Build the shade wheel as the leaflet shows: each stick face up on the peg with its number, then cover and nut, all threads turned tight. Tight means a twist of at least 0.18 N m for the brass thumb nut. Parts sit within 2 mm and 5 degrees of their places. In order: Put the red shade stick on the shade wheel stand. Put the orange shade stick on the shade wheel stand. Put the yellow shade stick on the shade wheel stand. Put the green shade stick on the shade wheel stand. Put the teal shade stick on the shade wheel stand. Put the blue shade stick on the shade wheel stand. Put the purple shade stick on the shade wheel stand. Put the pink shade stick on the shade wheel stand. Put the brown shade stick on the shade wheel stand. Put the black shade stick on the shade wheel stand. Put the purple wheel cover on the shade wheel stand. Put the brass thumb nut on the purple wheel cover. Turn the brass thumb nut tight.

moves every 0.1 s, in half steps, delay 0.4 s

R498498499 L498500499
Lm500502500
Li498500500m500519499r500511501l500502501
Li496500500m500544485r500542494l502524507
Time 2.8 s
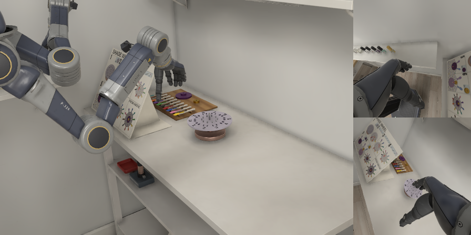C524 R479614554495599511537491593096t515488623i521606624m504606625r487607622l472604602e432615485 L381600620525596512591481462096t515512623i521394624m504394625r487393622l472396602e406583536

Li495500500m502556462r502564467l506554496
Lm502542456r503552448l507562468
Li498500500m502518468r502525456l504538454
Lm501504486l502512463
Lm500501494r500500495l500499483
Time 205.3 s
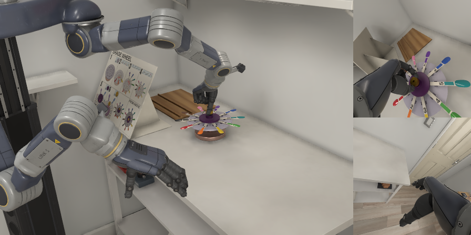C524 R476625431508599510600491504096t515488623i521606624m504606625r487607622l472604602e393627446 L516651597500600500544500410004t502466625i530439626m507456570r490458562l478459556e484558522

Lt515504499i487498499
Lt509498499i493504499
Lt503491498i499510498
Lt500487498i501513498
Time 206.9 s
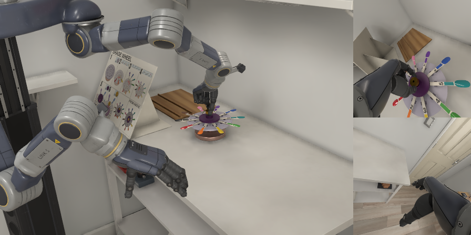C524 R476625431508599510600491504096t515488623i521606624m504606625r487607622l472604602e393627446 L516652597500600500543500410008t507469625i525436626m507456570r490458562l478459556e484558522

Lt500505500i499495499
Lt508508500i492493500
Lt516508500i486492500
Lt517506500i486495500
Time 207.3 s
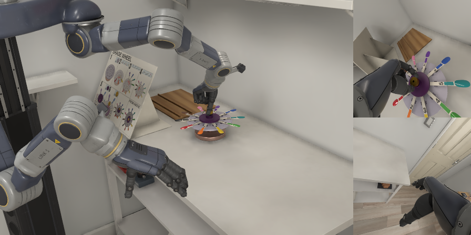C524 R476625431508599510600491504096t515488623i521606624m504606625r487607622l472604602e393627446 L516652597500600500544500410004t501467625i530439626m507456570r490458562l478459556e484558522

Lt511500499i491501499
Lt505493499i497507499
Lt501488498i500512498
Lt498488498i502512498
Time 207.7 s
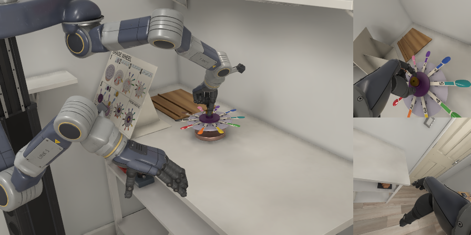C524 R476625431508599510600491504096t515488623i521606624m504606625r487607622l472604602e393627446 L516652597499600500543500410015t507474625i524432626m507456570r490458562l478459556e484558522

Lt497490498
Lt496490498i502511498
Lt495489498i503512497
Lt495488498i505512497
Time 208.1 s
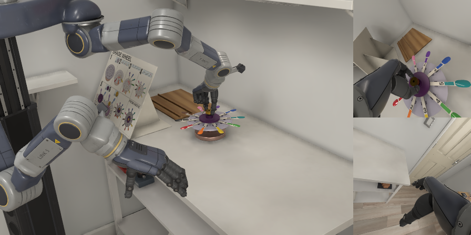C524 R476625431508599510600491504096t515488623i521606624m504606625r487607622l472604602e393627446 L516652597500600500543500410012t518472624i515433626m507456570r490458562l478459556e484558522

L496500499t495487498i506513497
Lt496486498i505513497
Lt497486498i503514497
Lt499486498i501514497
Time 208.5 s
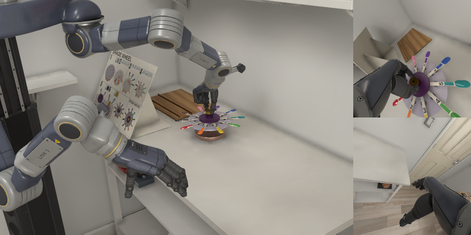C524 R476625431508599510600491504096t515488623i521606624m504606625r487607622l472604602e393627446 L516652597500600500543500410011t514472625i517434626m507456570r490458562l478459556e484558522

Lt495497500i503504500
Lt495500500i503501500
Lt495502499i504498499
Lt498503499i501497499
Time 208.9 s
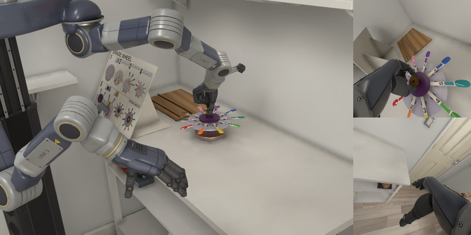C524 R476625431508599510600491504096t515488623i521606624m504606625r487607622l472604602e393627446 L516652597500600500543500410006t505468625i527438626m507456570r490458562l478459556e484558522

Lt505507500i495493500
Lt513509500i487492500
Lt518507500i484494500
Lt514502500i488499500
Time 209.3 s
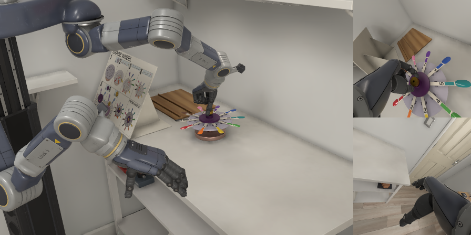C524 R476625431508599510600491504096t515488623i521606624m504606625r487607622l472604602e393627446 L516652597499600500544500410005t500467625i531439626m507456570r490458562l478459556e484558522

Lt507496499i495505499
Lt502490498i500511498
Lt500487498i501513498
Lt498489498i502512498
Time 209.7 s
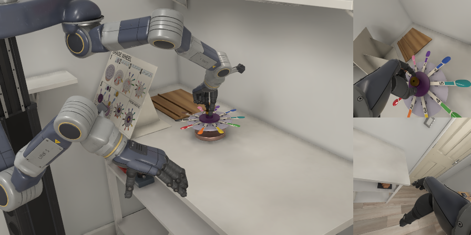C524 R476625431508599510600491504096t515488623i521606624m504606625r487607622l472604602e393627446 L516652597499600500543500410017t511475625i520430626m507456570r490458562l478459556e484558522

Lt496490498
Lt496490498i504512497
Lt495489498i505512497
Lt495488498i506513497
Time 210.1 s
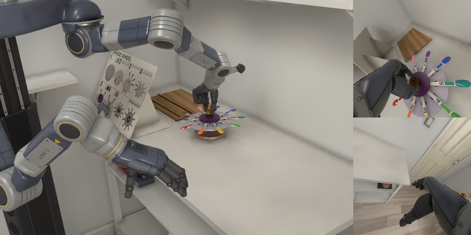C524 R476625431508599510600491505096t515488623i521606624m504606625r487607622l472604602e393627446 L516652597500600500543500410012t518472624i515434626m507456570r490458562l478459556e484558522

Lt495486498i505513497
Lt496486498i503514497
Lt498486498i501514497
Lt500486498i500513497
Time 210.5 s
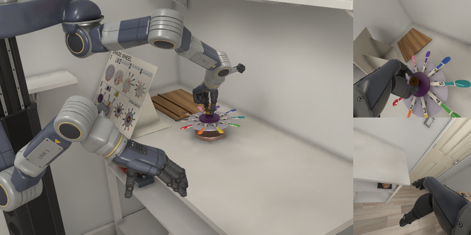C524 R476625431508599510600491504096t515488623i521606624m504606625r487607622l472604602e393627446 L516652597500600500544500410011t513472625i519434626m507456570r490458562l478459556e484558522

Lt496498500i503502500
Lt495502500i504499499
Lt496503500i503498500
Lt501506500i498495500
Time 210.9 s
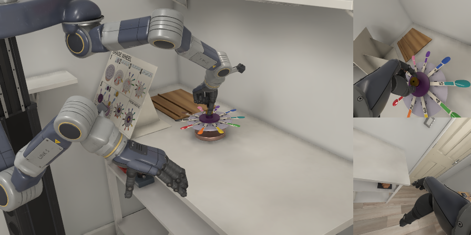C524 R476625431508599510600491504096t515488623i521606624m504606625r487607622l472604602e393627446 L516652597500600500543500410005t504467625i528438626m507456570r490458562l478459556e484558522

Lt510508500i491492500
Lt517508500i485493500
Lt516505500i486496500
Lt510499499i492502499
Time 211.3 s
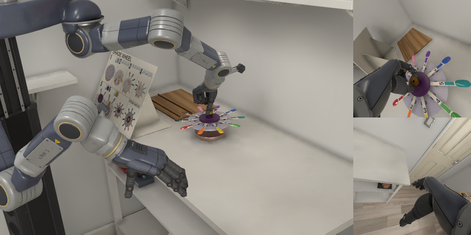C524 R476625431508599510600491504096t515488623i521606624m504606625r487607622l472604602e393627446 L516652597499600500544500410005t499468625i532438626m507456570r490458562l478459556e484558522

Lt504492498i498509498
Lt501487498i501513498
Lt498489498i502512498
Lt497490498
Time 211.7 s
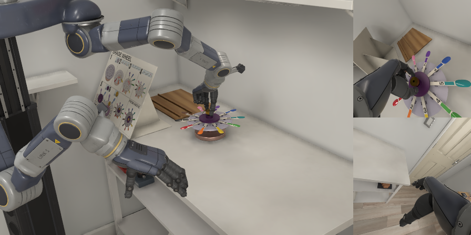C524 R476625431508599510600491504096t515488623i521606624m504606625r487607622l472604602e393627446 L516652597499600500543500410018t516476625i516430626m507456570r490458562l478459556e484558522

Lt496490498i503511497
Lt496489498i504512497
Lt495488498i505512497
Lt494487498i505513497
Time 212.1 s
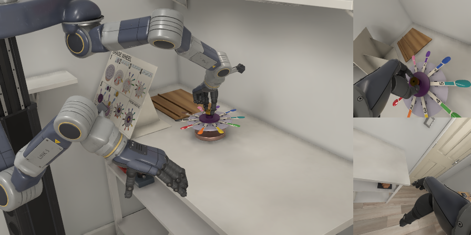C524 R476625431508599510600491504096t515488623i521606624m504606625r487607622l472604602e393627446 L516652597500600500543500410012t517472624i515434626m507456570r490458562l478459556e484558522

Lt495486498i504514497
Lt497486498i503514497
Lt499486498i501514497
Lt496497500i503503500
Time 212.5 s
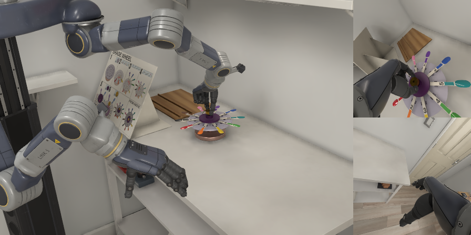C524 R476625431508599510600491504096t515488623i521606624m504606625r487607622l472604602e393627446 L516652597500600500544500410011t512471625i521434626m507456570r490458562l478459556e484558522

Lt495501500i503500500
Lt495503500i503498500
Lt499504499i500496499
Lt507507500i494493500
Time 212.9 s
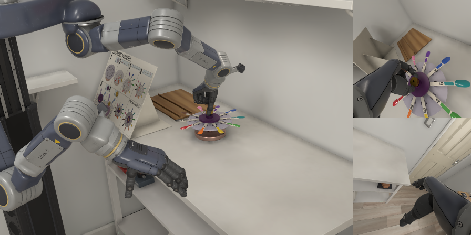C524 R476625431508599510600491504096t515488623i521606624m504606625r487607622l472604602e393627446 L516652597500600500543500410003t503466625i529439626m507456570r490458562l478459556e484558522

Lt515508500i487492500
Lt517507500i484494500
Lt512501499i489500499
Lt506495499i496506499
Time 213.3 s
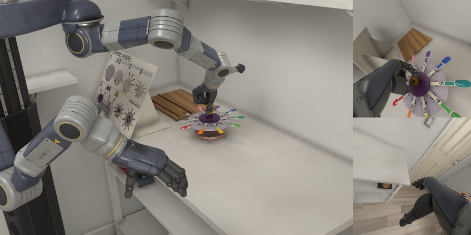C524 R476625431508599510600491504096t515488623i521606624m504606625r487607622l472604602e393627446 L516652597499600500544500410007t499469624i531437626m507456570r490458562l478459556e484558522

Lt502489498i501512498
Lt500488498i501513498
Lt497490498i501512498
Lt497490498i502511497
